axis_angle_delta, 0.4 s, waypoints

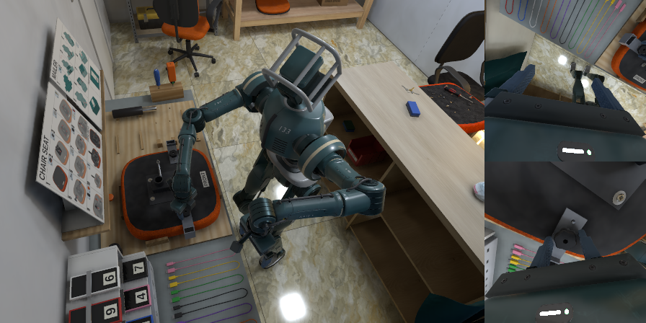R 528 13 115, 0 0 -100, -89 -45 0, 50. L 449 366 385, 0 0 -100, 0 -100 0, 110. Base. Camera 732 640 1277, -37 -50 -78, -85 52 7

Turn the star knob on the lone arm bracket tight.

right position: 0.0 0.0 0.0; rotation: 0.00 0.00 1.00 51.5
left position: 0.0 0.0 0.0
base: 0.0 0.0 0.0
